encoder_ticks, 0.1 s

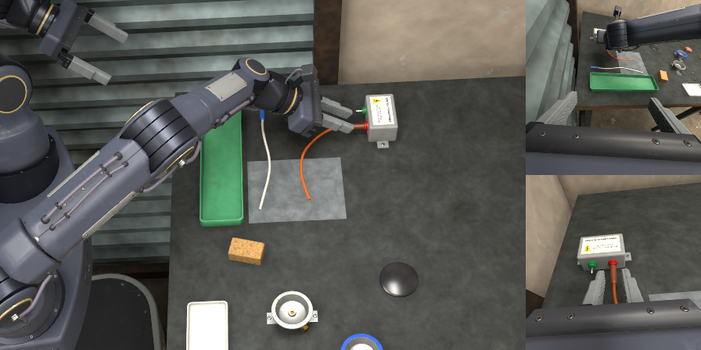R joints -31 80 11 57 79 -52 104, 689 130 46, 82 -11 -56, -14 -99 0, 26. L joints 36 -38 -14 152 51 46 76, 274 242 197, 78 -33 -53, -31 -94 14, 110. Torso joints 483. Camera 405 -883 1376, 7 57 -82, 99 -17 -4
1699,2955,2168,2697,2949,1460,3236,26,2457,1621,1884,3780,2632,2574,2910,110,483

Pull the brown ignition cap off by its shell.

1703,2967,2168,2679,2948,1466,3229,26,2457,1621,1884,3780,2633,2573,2911,110,483
